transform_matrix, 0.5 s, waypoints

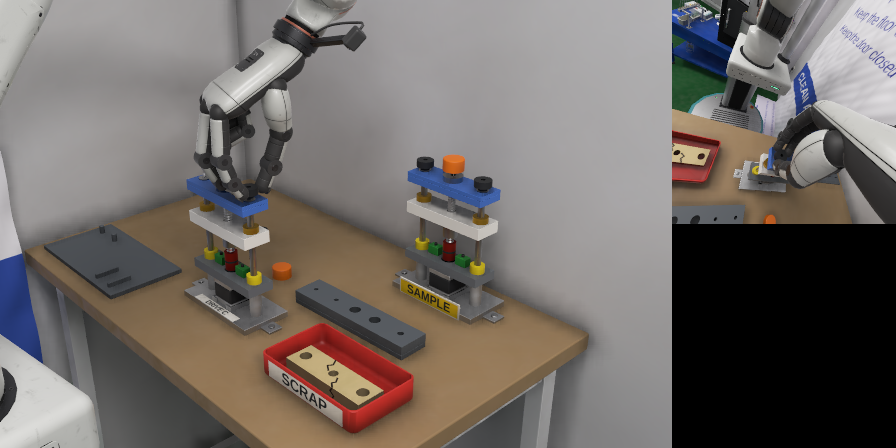R 546 42 219, -1 -2 -100, -90 43 0, 14, tips 20 50 176, 34 84 177, 9 85 177, -15 61 79, -31 59 72. Base. Camera -166 -754 651, 67 61 -42, 66 -75 -1
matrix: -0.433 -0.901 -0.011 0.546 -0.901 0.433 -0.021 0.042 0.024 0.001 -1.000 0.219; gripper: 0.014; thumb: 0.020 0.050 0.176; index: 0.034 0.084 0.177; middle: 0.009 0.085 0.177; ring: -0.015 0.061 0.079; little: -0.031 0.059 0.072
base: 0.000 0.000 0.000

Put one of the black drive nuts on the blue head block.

matrix: -0.544 -0.839 -0.007 0.546 -0.839 0.544 0.003 0.042 0.002 0.007 -1.000 0.220; gripper: 0.020; thumb: 0.020 0.046 0.176; index: 0.035 0.089 0.178; middle: 0.009 0.089 0.178; ring: -0.015 0.062 0.079
